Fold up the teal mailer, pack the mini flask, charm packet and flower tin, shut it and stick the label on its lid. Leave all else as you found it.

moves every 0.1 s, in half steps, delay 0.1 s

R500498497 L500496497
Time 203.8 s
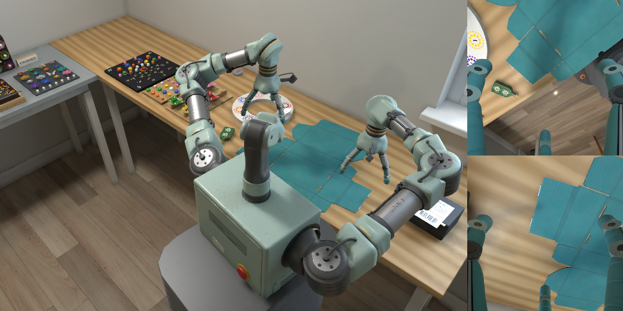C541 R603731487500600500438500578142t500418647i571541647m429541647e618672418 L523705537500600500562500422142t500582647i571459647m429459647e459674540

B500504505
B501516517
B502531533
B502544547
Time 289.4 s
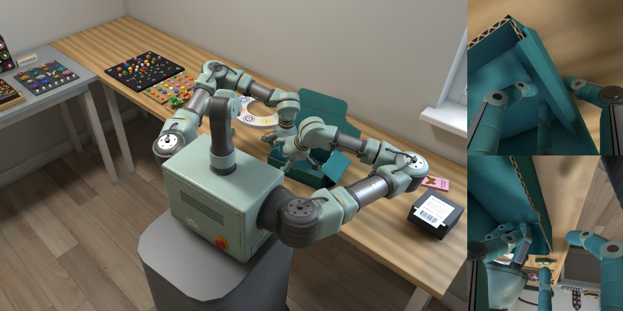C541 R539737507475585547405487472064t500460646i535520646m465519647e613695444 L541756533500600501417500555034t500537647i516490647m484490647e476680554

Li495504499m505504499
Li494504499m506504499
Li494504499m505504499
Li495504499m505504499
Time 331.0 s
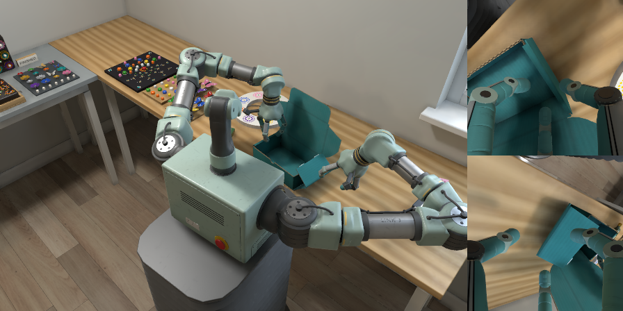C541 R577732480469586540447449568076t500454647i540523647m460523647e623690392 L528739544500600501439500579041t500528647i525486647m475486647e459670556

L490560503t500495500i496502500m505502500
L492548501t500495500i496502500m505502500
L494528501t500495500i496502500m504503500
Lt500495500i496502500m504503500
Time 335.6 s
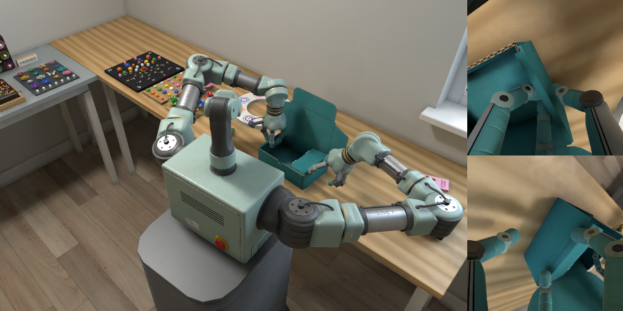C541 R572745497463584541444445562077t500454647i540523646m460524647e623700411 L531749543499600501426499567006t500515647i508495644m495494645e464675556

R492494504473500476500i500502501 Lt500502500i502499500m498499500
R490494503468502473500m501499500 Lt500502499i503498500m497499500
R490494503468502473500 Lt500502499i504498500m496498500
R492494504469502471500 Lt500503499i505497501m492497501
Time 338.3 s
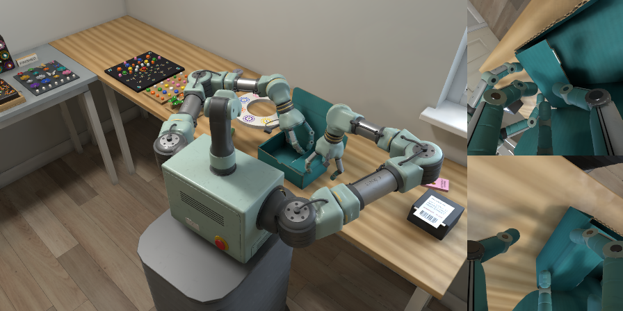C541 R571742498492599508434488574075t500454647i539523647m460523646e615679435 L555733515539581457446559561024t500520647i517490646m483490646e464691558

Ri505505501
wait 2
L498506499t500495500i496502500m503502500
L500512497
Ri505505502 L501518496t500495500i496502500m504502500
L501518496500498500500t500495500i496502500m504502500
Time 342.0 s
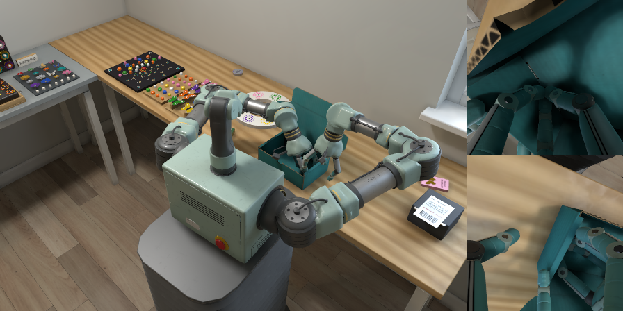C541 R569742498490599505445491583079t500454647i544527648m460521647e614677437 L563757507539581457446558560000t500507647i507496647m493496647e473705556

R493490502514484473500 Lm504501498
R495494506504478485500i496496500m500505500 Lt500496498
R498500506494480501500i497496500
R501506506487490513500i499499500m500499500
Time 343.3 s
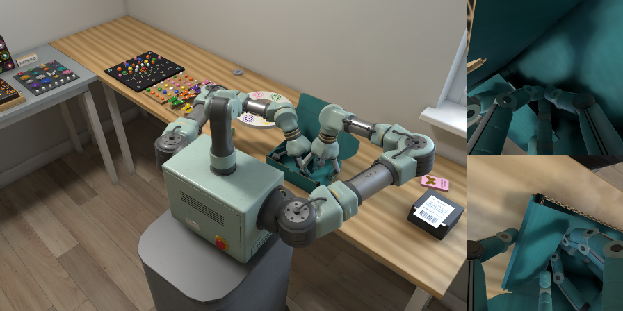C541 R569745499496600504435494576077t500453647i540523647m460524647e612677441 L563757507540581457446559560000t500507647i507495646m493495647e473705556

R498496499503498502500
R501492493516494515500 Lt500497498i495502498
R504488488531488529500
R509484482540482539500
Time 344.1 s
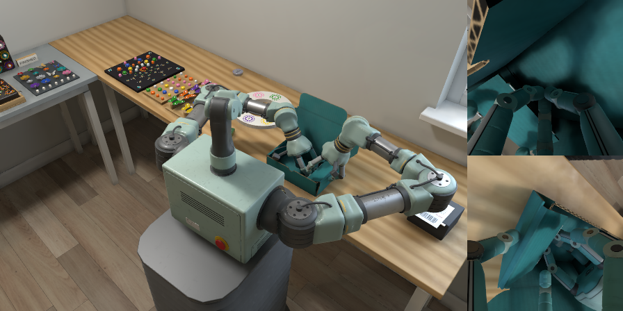C541 R570742497466589531435454560076t500455646i540523647m460524647e623696414 L563757507540581457446559560000t500507646i507495647m493495647e473705556

R514492488538500540500 L501492493515482530500
R514492488536500538500 L504490488520484539500i495503498
R515492487536500541500 L508492486521492542500
R517492488538500540500t500500499 L512494484512498530500
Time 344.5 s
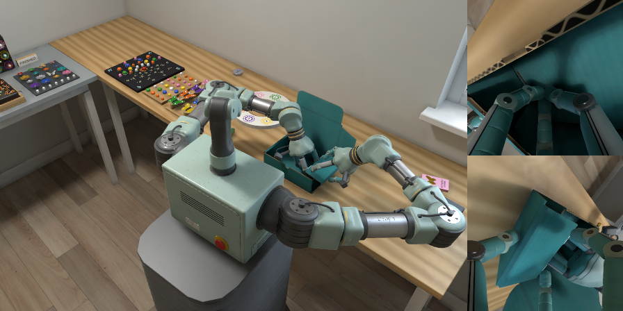C541 R572740496449572547447431549076t500455647i540523647m460524647e623705402 L563756506531588465434547559000t500507646i507495647m493495647e480698554

R515494491534500537500 L516496480500500516500
R507496495524500524500 L519498479484498498500
R499496502513500513500 L519500479475498483500
R493498505 L519502482473496476500
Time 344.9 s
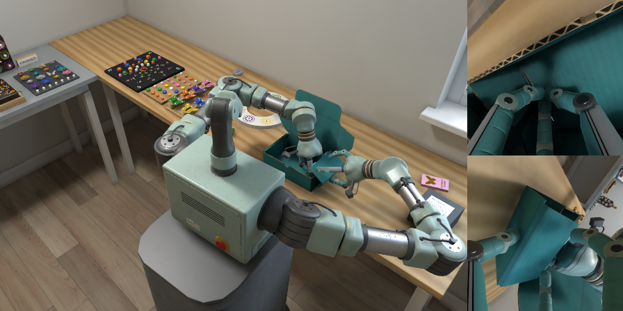C541 R575739494435549559464413533076t500454646i540523647m460524647e621715390 L566756503520592468428536559000t500507646i506495647m493495647e489694550

R492498507t500500501 L518502481476496476500
R492500504 L518502481480496480500
R493500502 L515502481487496485500t500488493i485508490m515508490
L511500486t500480488i476513481m524513481
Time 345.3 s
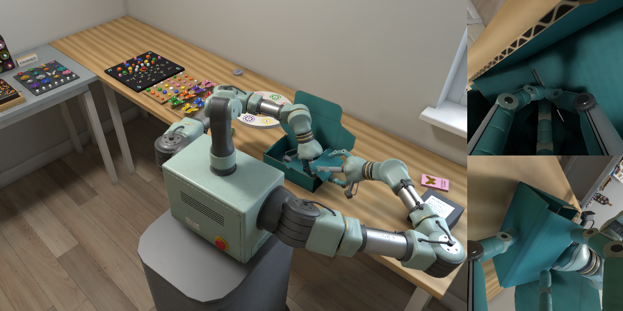C541 R574739495435547560465412531077t500453647i540523647m460524647e621716390 L570757500532583455433554551000t500507646i506496647m493496647e485704552

R493498502t500502500 L507500491t500476484i472515476m528515476
L505498494i472515477
Rt500502500i498499500m501499500 L502498494t500476485m527515478
Rt500506499i493496499m507496499
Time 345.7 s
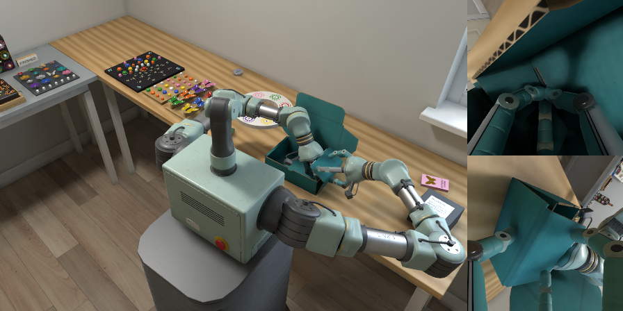C541 R574739495435547560465412532078t500451647i540523647m460524647e621716390 L571757498536580453435558548000t500506646i505497646m495497645e484707552

Rt500508499i492496499m508495499
Rm506496499 Lt500475485i472516477m528516478
R494496501500500500500 Lt500481489i478512484m521512484
R513490493492500491500t500507500 Lt500488493i486507491m514507491
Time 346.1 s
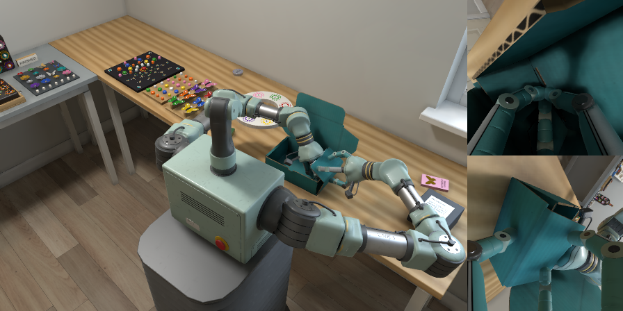C541 R575739495435547559465412532069t500451646i534521646m467519646e621716390 L571757498537580453435558548000t500506647i505497646m495497646e484707552

R535484482484498482500t500505500i500498500m498501500 L498498499t500495497i494502497m505502497
R554480474477498474500t500503500i502500500m497502500 L482494516502498501500t500497498i497501498m503501498
R560486466475498470500t500499500i507503501m493504501 L462492536502496501500t500493496i491505495m508505495
R560494463473498469500 L448488551500494500500t500484490i481511486m519511486
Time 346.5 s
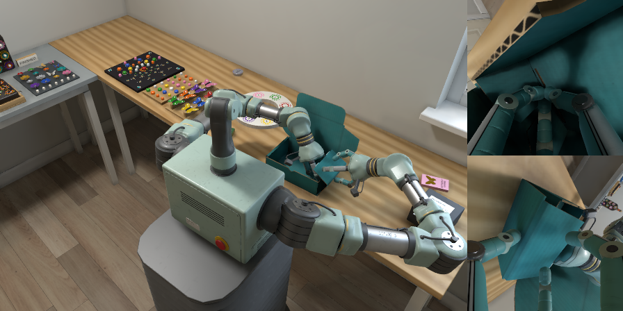C541 R580738493439557555458418538066t500456646i534520646m466520646e622711391 L571757498536580453435558548000t500506647i506495647m493495647e484707552

R555506459473496469500 L441490556500494500500t500476484i472517476m528517476
R548518461473496469500 L436492562
R540528465473496469500 L433498567
R524542479473498469500 L449508549t500477485i472517476
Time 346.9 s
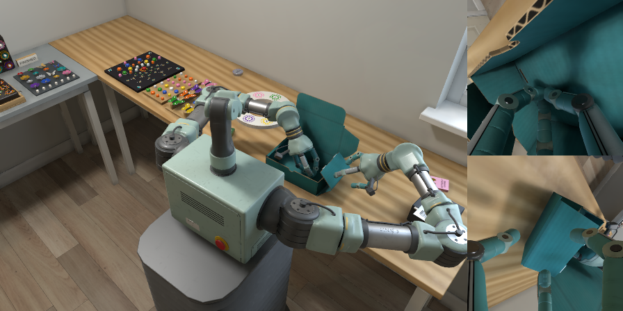C541 R591740485451577542442436550075t500454646i540522647m460523647e623703391 L561756509538580454433558546000t500505646i505496646m495496646e469706557

R509552492475498473500 L472518526t500480487i475515480m524515480
R497552500482498481500 L491520505500500500500t500486492i482510488m517510488
R494542501 L499518502t500493496i490505494m509505494
R496526499 Lt500498499i497502498m503501499
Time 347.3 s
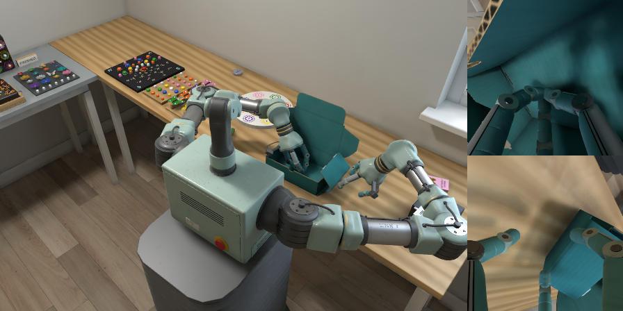C541 R594748483462587531433451556075t500454646i540523647m460523647e623703395 L556758514538580454433558546000t500505646i505496646m495496646e465707558

Lt500499499i497502498
Lt500492495i487509491m513508491
R499498502 Lt500485489i477514481m523514481
Lt500481486i473516476m527516476
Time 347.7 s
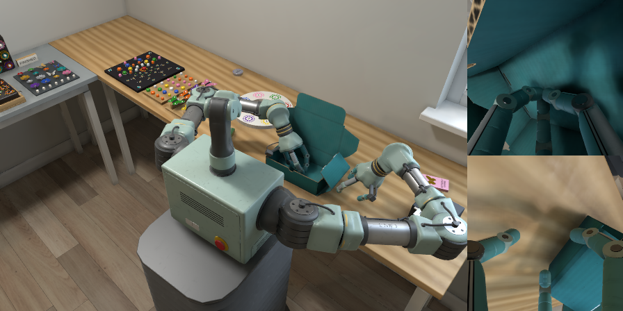C541 R593752483464588530432453557075t500454646i540523647m460523647e623704395 L556759514538580454433558546000t500503644i506494646m494494646e465708558

Lt500485489i476514480m523514481
Lt500491493i484510488m516510488
Lt500498498i492505495m508505495
L500502497508500506500t500503501i498501499m501501499
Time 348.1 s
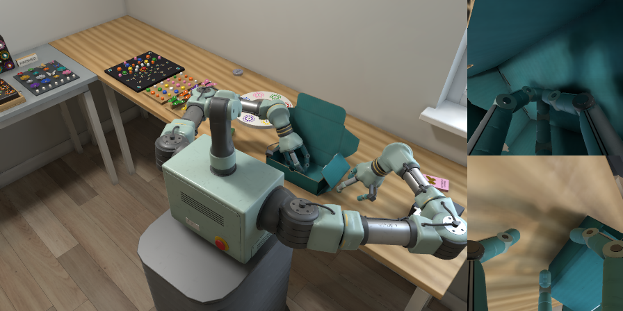C541 R593752483464588530432453557075t500454646i540523647m460523647e623704396 L556759515538580454433558546000t500503643i506494646m495494645e465708558

L502502494519502515500i498501499
R492494494502500501500 L503502492530504523500t500495496i488507492m512507492
R483492486505500504500 L505502491536504528500t500487491i478513482m522513483
R475486486 L506502492533504523500t500484488i475515477m525515478
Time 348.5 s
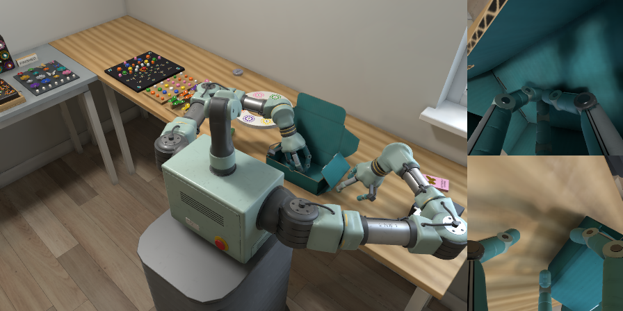C541 R592751482463588531433452556075t500454646i540523647m460523647e623704394 L557759514529589465428544554000t500503642i506493645m495493645e473700556

R471480498505500504500 L502502494522502514500t500484489i475515478m525516479
R471474511500500500500e503480522 Lt500483489i475516479
R471472521495500493500e504478541 Lt500507504i502500503m497500503
R470470525489500489500e504470556 Lt500506504m497501503
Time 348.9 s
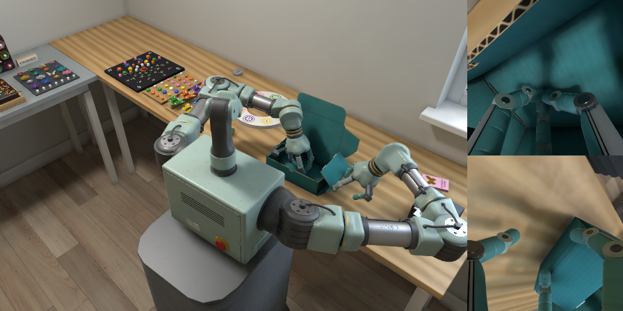C541 R588748483463587531433451556075t500454646i540522647m460523647e623702396 L557759514523594474427534558000t500503643i506494645m495493645e478695555

R469472524484502485500i500501500e502462572 Li500502501m498502502
R467474525478504483500e500456584 Lt500502503i497503500m501503501
R465476526474508482500 Lm502503501
R465476526468510483500 Lt500501502i497503499m502504500
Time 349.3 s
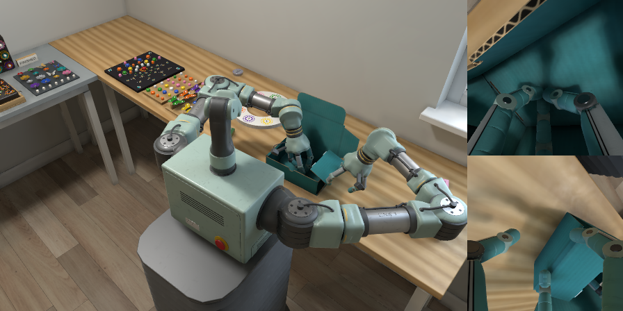C541 R583744487472594521430465562075t500454647i540522647m460523647e623695409 L557758514523594474427534559000t500505645i507494648m494494647e478695555

R469478524464510482500i500502500 Lt500499499i492506495m506506496
R475484519465508483500 Lt500490494i480513486m517512487
R482492514471504482500 Lt500482488i471518476m527518477
R489500507478502486500 Lt500481488i471519475m528519476
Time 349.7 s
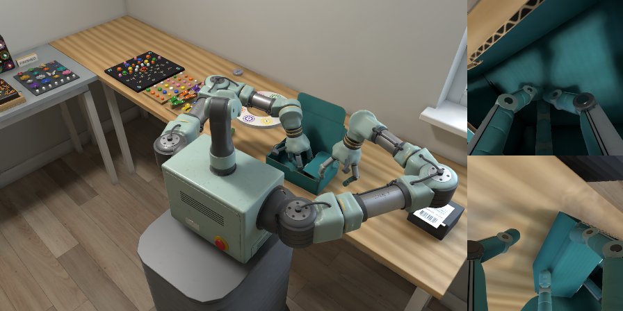C541 R579741490481598505431483570075t500454647i539523647m460522647e621686422 L557759514523594474427535559000t500504644i506495647m495494646e478695555

R493506502483500489500
R497510500489498494500i501500500 L498508499500500503500m527518477
hold
Ri500499500m499501501
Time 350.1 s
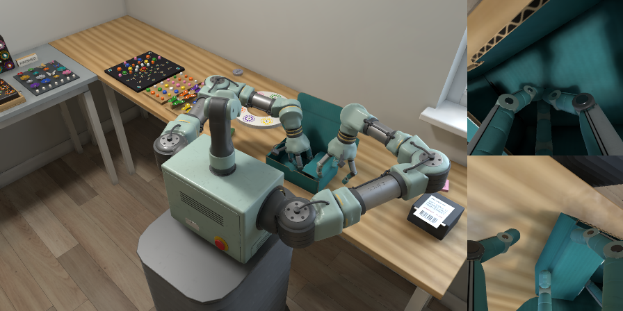C541 R579741491488599497430494571075t500454647i540524647m461522646e618681430 L557759514523594474427534559000t500503644i506495647m495495646e479695555

Ri500499500m499502501
Rm498502501
Lt500484490i474516479m524516480
R498512496m498502502 L493490505497500498500t500491494i481512486m517511487
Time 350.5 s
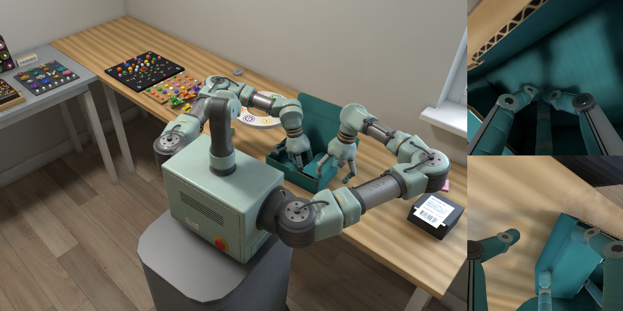C541 R579741491488599497430493571075t500454647i540524647m461522646e618681430 L557759514523594474426534559000t500504644i506495647m495495646e479695555

R498514496m498503502 L486458515493500492500t500497498i489507493m509507494
Ri500498500m497503502 L487422520488500486500t500502500i496503497m502503498
Ri499498500 L494398518488500480500t500501500m502502498e455466513
R495514496m496503502 L512402504486498482500
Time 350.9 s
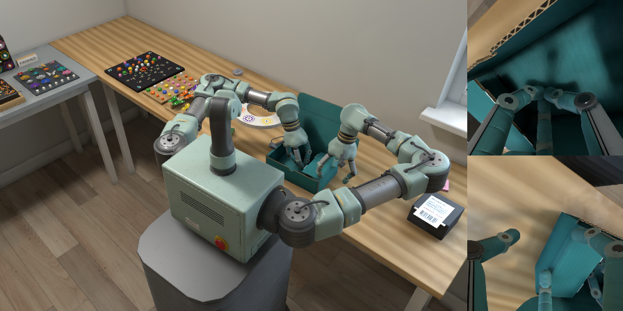C541 R579741491488599498430493571075t500454647i541524647m462522646e618681430 L556751516527591470428540557000t500507645i507496647m494495647e474694556

Rm496503502 L531418489486498482500
Rm495504502 L549450473486500482500m504502498
Ri499498500 L562486460486500482500
Ri498498500m495504503 L555518459490500484500t500502501i498500500m501500501
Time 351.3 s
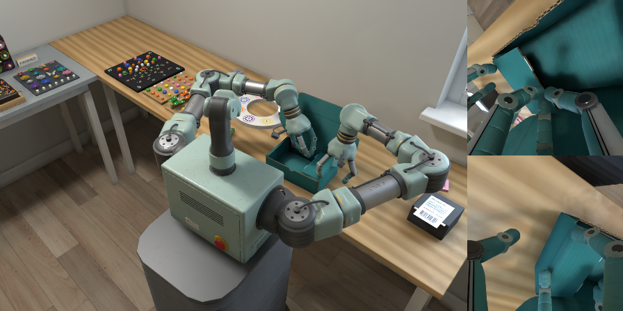C541 R579741491488599498430493571075t500454647i540523646m462522646e618681430 L561738514537585463433553553000t500507645i507496647m493495646e472690557

Rm495505503 L535536474t500500501m502501501
Rm494505503 L513542490497500495500i498501500
Ri499499500 L502544497i497501499m503501499
R495516496i500501500m493505502 L502542494t500502500i497501498m504501498
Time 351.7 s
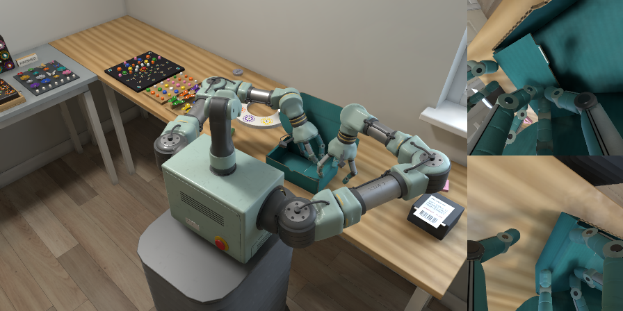C541 R579741491489599498430493571073t500454647i539522647m462522646e618681429 L568745510542581459436558550001t500508646i507495648m493495648e476698555

Ri501501500m492505502 L506540492t500499498i493503496m507503496
L510538490
L511536489t500490495i484508490m516509490
Rm491505502 L515530487t500495498i491504495m509505495
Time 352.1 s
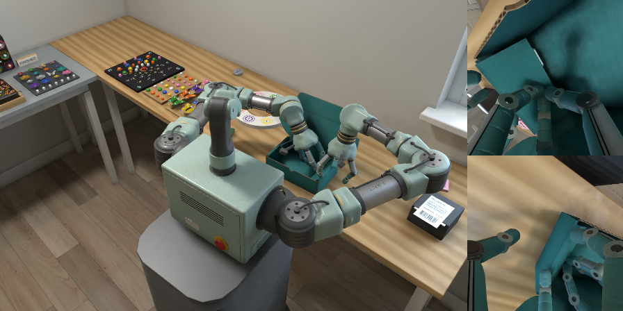C541 R579741491489599499430493571074t500454647i539523646m462522646e618681429 L569752508542581459436558550000t500507645i506496647m495496647e478702555

Rm491506502 L517524485t500499500i495502497m505502497
L518518484
L517514485m504502497
Rm490506502 L518510484
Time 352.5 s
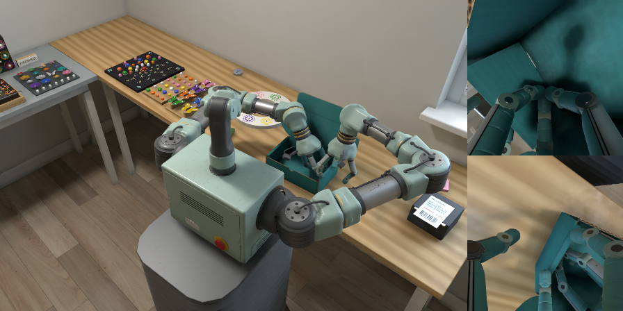C541 R579741491489599499430493571074t500454647i540523646m462522646e618681429 L572755506542581459436558550000t500508645i507496647m494496647e480705553

L517508485
L513504487
Rm489506502
Rm489507502 Li495501498
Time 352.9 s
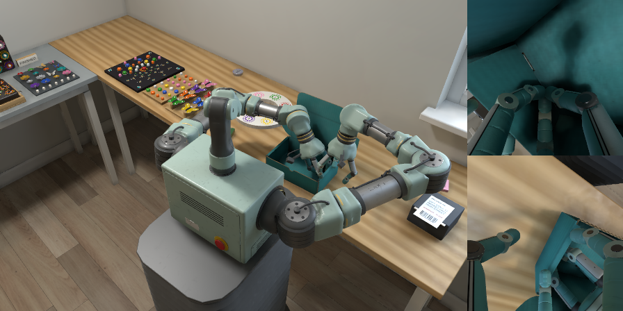C541 R579741491489599499430493571074t500454647i540523646m461522646e618681429 L575757504542581459436558550000t500508646i507497647m494497646e484706552

hold
hold
R497518498497500498500m488508502
R495522496502498494500 Li496501498
R497526495506498489500 Lm504501498
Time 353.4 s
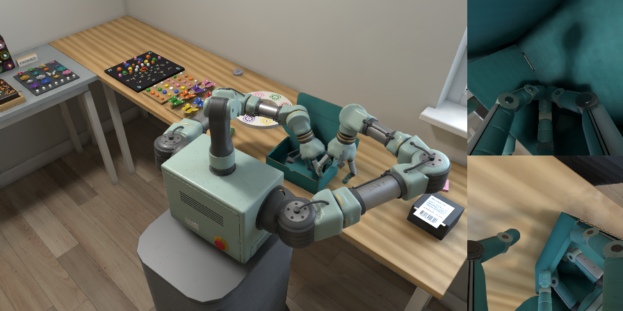C541 R579741491491600500430493571074t500454647i540523646m461522646e618681429 L575757504542581459436558550000t500508646i507497647m494497646e484706552

R497530495507498488500
R498530496505500491500
Rm489508501
hold
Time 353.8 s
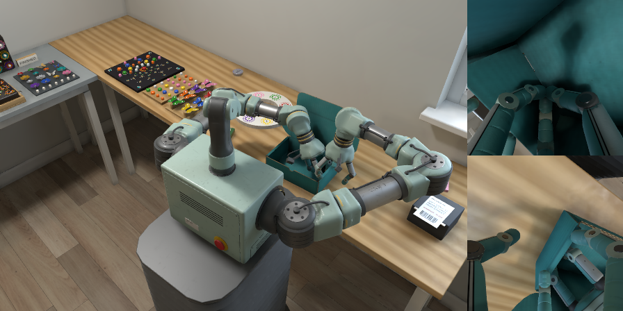C541 R578741490495600506430492571076t500454647i539524644m459523647e619681427 L575757504542581460436558550000t500509646i507498647m494497646e484706552

Ri502499503
R500526500495498496500i502499504m491508500
Lt500498499
R500530500498498493500i503499504 L502498497
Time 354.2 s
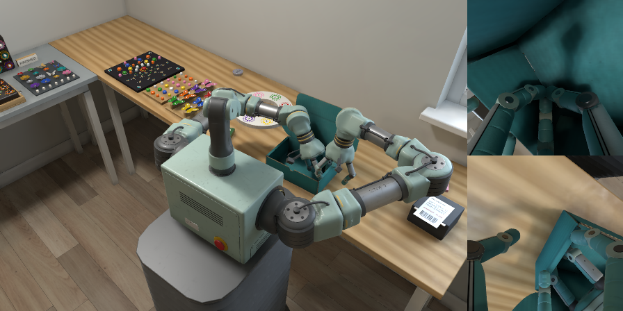C541 R578741490494600506430492571076t500454647i539524645m458523647e619682427 L575757504542581459436558550000t500509646i507498647m494498646e484706552

R500532497503498490500m492508500 L504498495
R500534497505498487500i503499504
R500536497507500485500m494509500
Ri504499505m496509500
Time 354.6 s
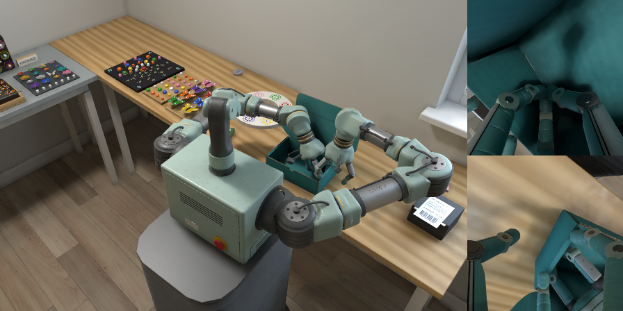C541 R578741490496600509430491571079t500454647i539522644m454525647e619682427 L575757504542581460436558550000t500509646i507498646m494498646e484706552

R502538497m501504499
Ri505502506m506495499
Rm507493499
Ri506503506
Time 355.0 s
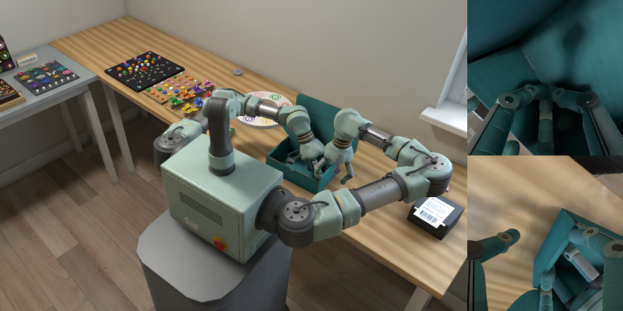C541 R577741491496599509430491570078t500454647i538521644m456527647e619682427 L575757504542581459436558550000t500509646i507498646m494498646e484706551

Ri507504506m503497500 L501498498
R505538497 L493494505
Ri507505506 L483488515
R502538497i508505507 L467476530
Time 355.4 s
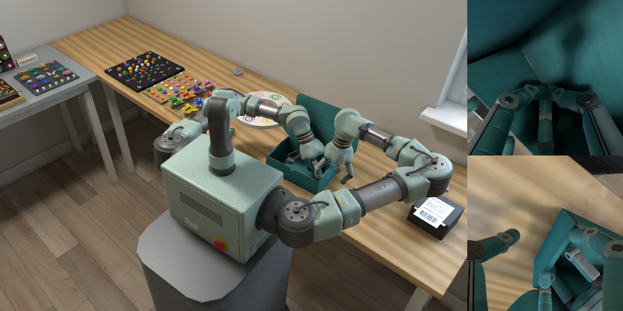C541 R578741491496599509430490570074t500454647i538521645m460523646e619682427 L574757504542581459436558550000t500509646i507497647m494497646e484706552

R501538498 L458468538
L465472531
Ri508505505 L480484515t500498499
R502542497i508507505
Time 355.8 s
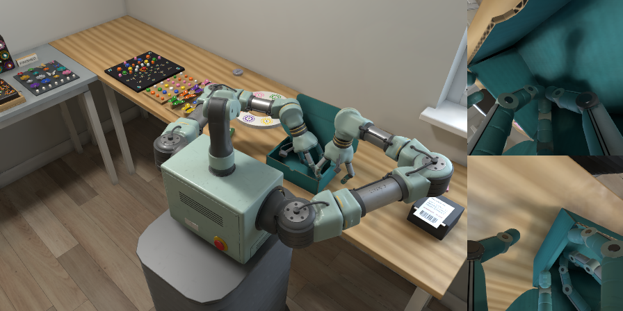C541 R577741491495599509430490570074t500454647i538520646m460523646e619682427 L568752509542581459436559550000t500508646i507497647m494496646e477704555

Ri509508505
R504542495501500486500i509509504
Ri510509504
Ri510510504
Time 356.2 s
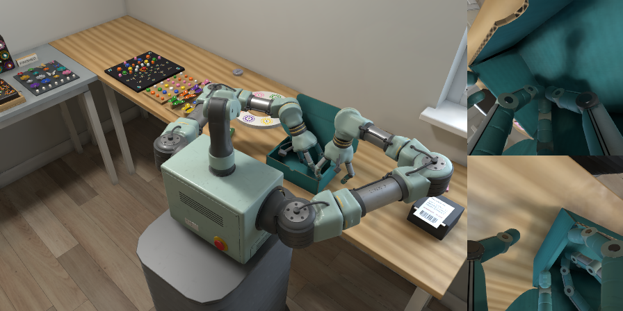C541 R578741491496599509430490570074t500454647i539520646m460523646e619682427 L568752509542581459436558550000t500508645i507497647m494496646e477703555

R502542497500500487500
Ri510510504
Ri510511504 L500498503
hold
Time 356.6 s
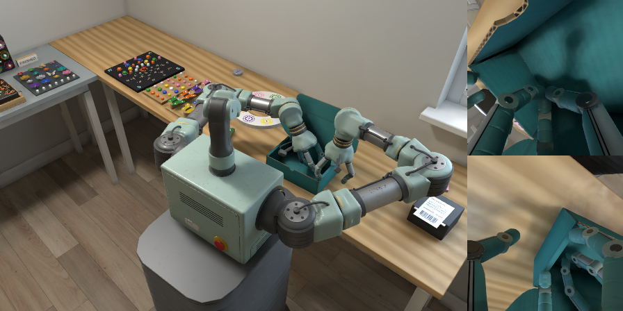C541 R578741491496600509429491570075t500454647i539521646m460523646e619681427 L568752509542581459436558550000t500508645i507497647m494496646e477703555

hold
hold
R500506497i510511504 L469462517505500504500i496501498m503501498
R504472495500500487500 L438424530511500509500t500509502i507495501m493495501
R533442490497494490500i510511504 L413390543524502521500t500525503i526484503m474484503
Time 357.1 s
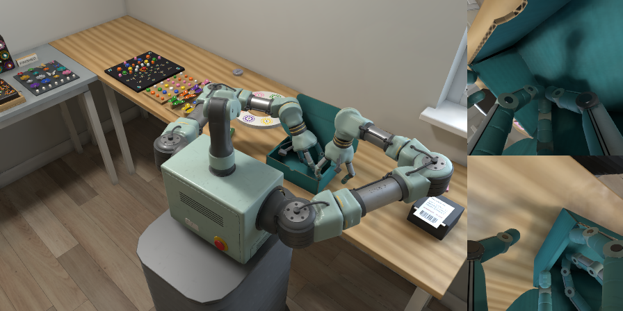C541 R579740491497600508429492570076t500454647i540523648m460523646e618680427 L566750511541582460436557551000t500509645i507496647m493496646e473699556

R562420480495490496500i503503500 L408386540537502531500t500541501i536479501m462478501
R578428465495488503500i494494498 L421398532538502535500i531482499
R570452456495490506500i492492497 L443422524533502529500t500519498m481490497
R544480466 L468456515520500520500m492496498
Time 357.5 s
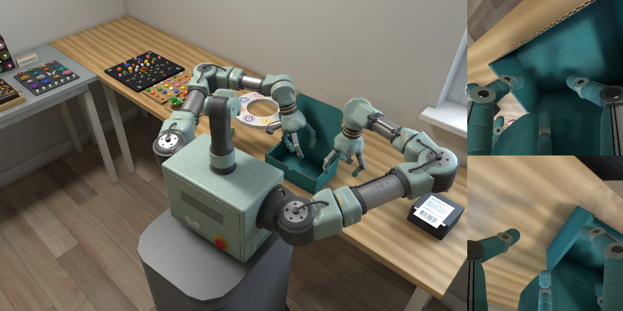C541 R587730488498600505426495567081t500454647i546529649m460523646e619674422 L552733518529592475430539560074t500546648i538478649m462477649e469681556

Ri497497498 L485480509m497499499
Ri499498499
hold
Li499501499m501501500
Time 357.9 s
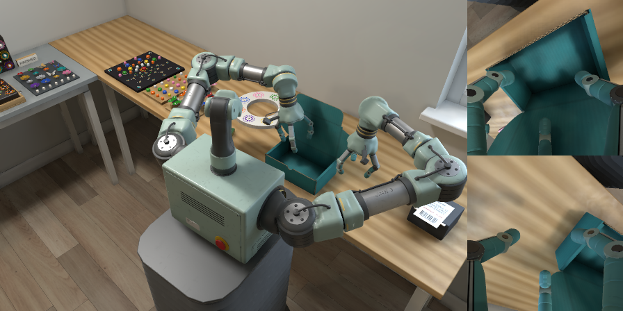C541 R593728484495600504424494565076t500454647i540523646m460523646e620674416 L549728520521596483427527562090t500552647i546473647m454473647e470672554

hold
hold
R498498499 L498498496
hold
